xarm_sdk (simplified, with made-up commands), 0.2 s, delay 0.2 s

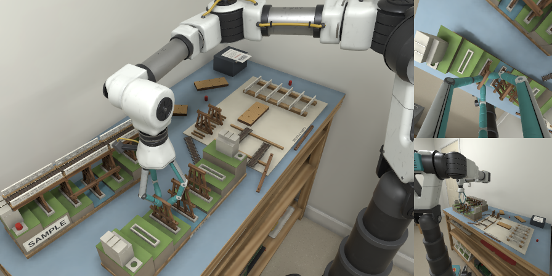R 561 -73 139, 1 1 -100, -67 -74 -1, 18, tips 0 -6 199, 17 10 199, -17 10 199. Base. Camera 500 480 817, -7 -75 -66, -100 9 0
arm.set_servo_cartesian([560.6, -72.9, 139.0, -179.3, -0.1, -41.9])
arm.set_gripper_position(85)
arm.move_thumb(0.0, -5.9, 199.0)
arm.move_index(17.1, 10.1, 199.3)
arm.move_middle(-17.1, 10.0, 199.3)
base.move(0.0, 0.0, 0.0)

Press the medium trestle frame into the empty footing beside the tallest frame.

arm.set_servo_cartesian([560.4, -73.4, 134.5, -179.3, -0.2, -41.8])
arm.set_gripper_position(13)
arm.move_thumb(0.0, 4.7, 195.1)
arm.move_index(13.3, 1.6, 197.0)
arm.move_middle(-13.3, 1.5, 196.9)
base.move(0.0, -0.2, 0.0)
